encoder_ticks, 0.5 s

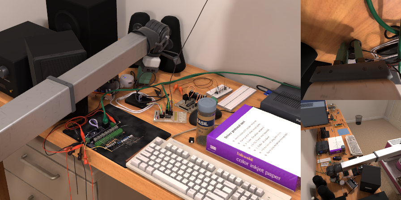R joints 85 91 351 341 11 -101 -139, 68 -1198 770, 17 18 -97, -81 58 -4, 20. Camera -924 -2 1661, 53 -66 -53, -78 -63 1
3020,3088,351,341,2172,903,465,20

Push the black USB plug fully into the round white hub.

3019,3089,350,340,2162,910,465,21
